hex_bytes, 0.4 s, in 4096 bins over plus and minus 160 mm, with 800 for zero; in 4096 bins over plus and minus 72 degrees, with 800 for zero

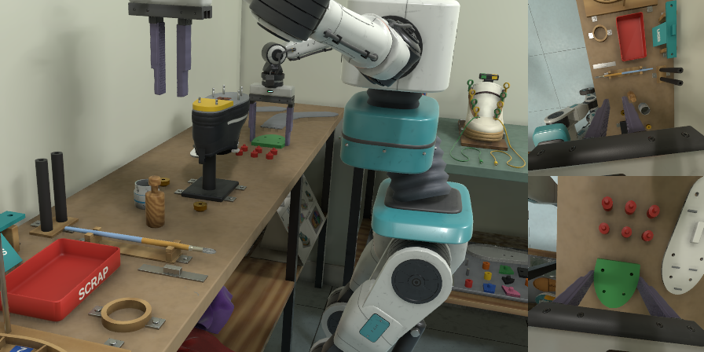R 38 471 1728, 0 100 0, -96 0 26, 99. L -151 188 998, 0 100 0, -96 0 28, 30. Base. Camera 485, 1 32 95, 100 -4 0

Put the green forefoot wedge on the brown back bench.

800800800800800800105800800800800800800C41800800800
